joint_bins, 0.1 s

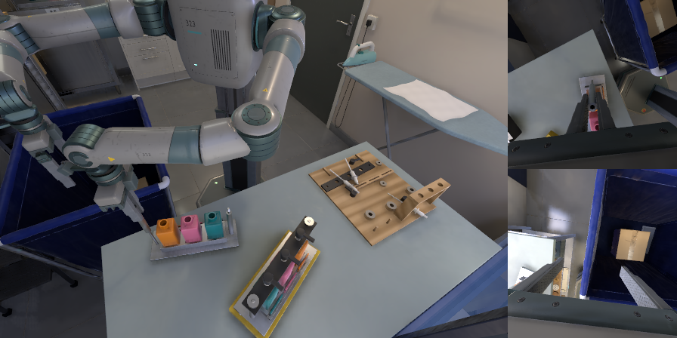R joints 84 57 -93 109 -95 84 -83, 565 -341 228, 0 0 -100, -70 -71 0, 128. L joints 81 9 -88 80 81 -89 9, 635 -34 216, 0 0 -100, -88 -47 0, 16. Torso joints 860. Base. Camera 865 381 789, -64 -20 -74, -30 95 1

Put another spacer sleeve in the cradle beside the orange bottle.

128 128 128 128 128 128 128 255 123 127 126 125 124 132 127 24 128 128 128 128
